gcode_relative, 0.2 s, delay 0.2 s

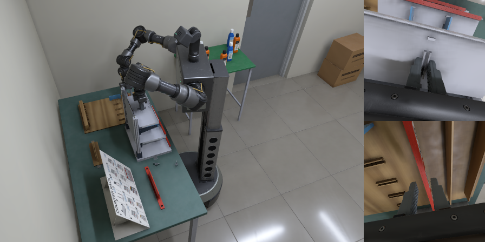R 478 -280 930, -9 33 -94, -96 -27 0, 24. L 377 102 1167, -1 0 -100, -26 96 1, 12. Base. Camera 320 1462 2428, -10 -69 -72, -99 12 3

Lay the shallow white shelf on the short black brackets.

T2 G91 G1 X0.9 Y0.6 Z-4.5 A-0.9 B0.9 C0.0 S0.0
